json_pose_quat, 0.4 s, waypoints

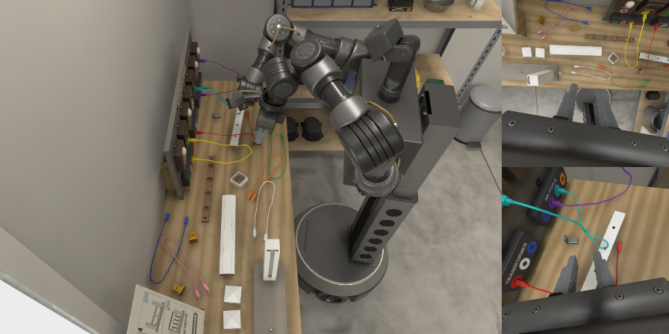R 606 -241 949, 40 -51 -76, -79 -61 0, 26. L 414 250 1333, 20 0 -98, 0 -100 0, 26. Base. Camera 316 911 2101, 11 -58 -81, -98 -18 0
{"right": {"position": [0.606, -0.241, 0.949], "rotation": [0.150, 0.843, -0.413, 0.310], "gripper": 0.026}, "left": {"position": [0.414, 0.250, 1.333], "rotation": [0.001, -0.995, -0.001, -0.102], "gripper": 0.026}, "base": [0.000, 0.000, 0.000]}

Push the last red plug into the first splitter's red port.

{"right": {"position": [0.543, -0.297, 0.945], "rotation": [0.213, 0.736, -0.585, 0.264]}}
